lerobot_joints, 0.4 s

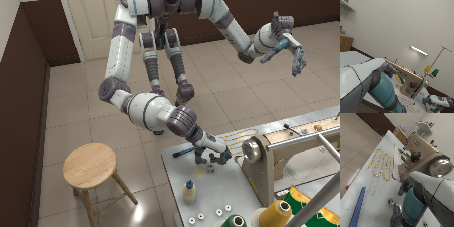R joints 92 24 -41 77 66 -72 -42, 926 -73 23, 23 -3 -97, 33 94 5, 22, tips 24 28 134, 25 87 135, 9 54 88. L joints 45 39 20 132 59 -67 65, 675 320 245, 45 -76 -46, -89 -44 -15, 119, tips 21 13 152, 30 -130 154, 6 -130 154. Torso joints 285. Camera 1367 -374 847, -66 20 -72, 29 96 0
{"right_j1.pos": 91.9, "right_j2.pos": 23.8, "right_j3.pos": -41.2, "right_j4.pos": 77.1, "right_j5.pos": 65.6, "right_j6.pos": -71.6, "right_j7.pos": -42.3, "right_grip.pos": 18, "right_thumb_x.pos": 23.9, "right_thumb_y.pos": 27.8, "right_thumb_z.pos": 133.6, "right_index_x.pos": 25.1, "right_index_y.pos": 86.7, "right_index_z.pos": 135.2, "right_middle_x.pos": 8.5, "right_middle_y.pos": 53.6, "right_middle_z.pos": 88.0, "left_j1.pos": 44.7, "left_j2.pos": 38.5, "left_j3.pos": 20.4, "left_j4.pos": 131.9, "left_j5.pos": 58.5, "left_j6.pos": -67.4, "left_j7.pos": 64.7, "left_grip.pos": 100, "left_thumb_x.pos": 21.3, "left_thumb_y.pos": 13.5, "left_thumb_z.pos": 151.9, "left_index_x.pos": 29.9, "left_index_y.pos": -129.5, "left_index_z.pos": 153.6, "left_middle_x.pos": 5.8, "left_middle_y.pos": -130.1, "left_middle_z.pos": 154.5, "t1.pos": 285.2}

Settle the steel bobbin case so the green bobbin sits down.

{"right_j1.pos": 93.3, "right_j2.pos": 22.6, "right_j3.pos": -41.0, "right_j4.pos": 72.6, "right_j5.pos": 66.2, "right_j6.pos": -71.2, "right_j7.pos": -45.2, "right_grip.pos": 18, "right_thumb_x.pos": 23.9, "right_thumb_y.pos": 29.4, "right_thumb_z.pos": 132.9, "right_index_x.pos": 24.9, "right_index_y.pos": 87.2, "right_index_z.pos": 135.0, "right_middle_x.pos": 8.5, "right_middle_y.pos": 54.2, "right_middle_z.pos": 92.7, "left_j1.pos": 44.7, "left_j2.pos": 38.5, "left_j3.pos": 20.5, "left_j4.pos": 131.9, "left_j5.pos": 58.6, "left_j6.pos": -67.4, "left_j7.pos": 64.7, "left_grip.pos": 100, "left_thumb_x.pos": 21.3, "left_thumb_y.pos": 13.5, "left_thumb_z.pos": 151.9, "left_index_x.pos": 29.9, "left_index_y.pos": -129.5, "left_index_z.pos": 153.6, "left_middle_x.pos": 5.8, "left_middle_y.pos": -130.1, "left_middle_z.pos": 154.5, "t1.pos": 285.2}
